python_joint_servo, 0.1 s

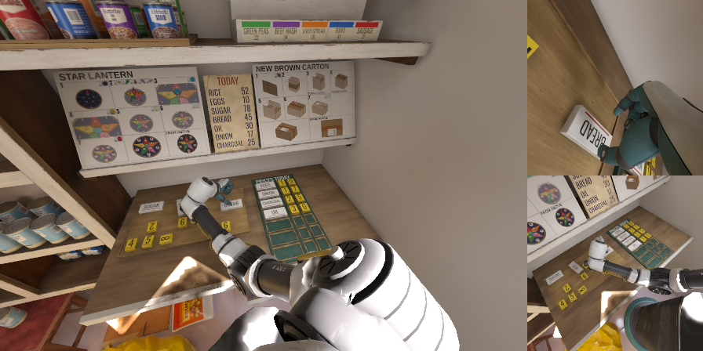R joints 32 -1 68 -42 -79 24, 558 -341 57, -23 -40 -89, 85 -53 1, 31, tips 15 15 125, 14 79 125, 6 43 74, -10 40 66, -22 39 59. Torso joints 448. Base. Head -45 40. Camera 53 -63 660, 54 -54 -65, -71 -71 0
arm.servo_j([0.552, -0.025, 1.192, -0.736, -1.375, 0.414])
arm.gripper.move(0.031)
arm.move_thumb(0.015, 0.015, 0.125)
arm.move_index(0.014, 0.079, 0.125)
arm.move_middle(0.006, 0.043, 0.074)
arm.move_ring(-0.010, 0.040, 0.066)
arm.move_little(-0.022, 0.039, 0.059)
torso.move(0.448)
base.move(0.000, 0.000, 0.000)
head.move(-0.785, 0.699)

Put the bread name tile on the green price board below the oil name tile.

arm.servo_j([0.536, -0.027, 1.206, -0.738, -1.366, 0.411])
arm.move_index(0.014, 0.080, 0.125)
arm.move_middle(0.006, 0.044, 0.074)
arm.move_little(-0.021, 0.039, 0.059)
